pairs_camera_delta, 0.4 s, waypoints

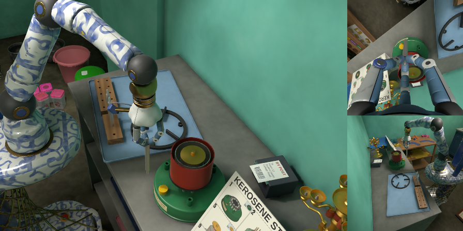R -78 72 1051, -1 73 68, 57 -56 61, 3, tips 0 -10 146, 8 5 146, -9 5 146. Base. Camera 1052, 4 -74 -68

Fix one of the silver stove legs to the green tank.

position x=+127 y=+48 z=-46 rotation rx=-1.2 ry=+10.5 rz=+10.1 grip=-3 thumb thumb_x=+0 thumb_y=+12 thumb_z=-6 index index_x=-15 index_y=-8 index_z=-9 middle middle_x=+15 middle_y=-9 middle_z=-10
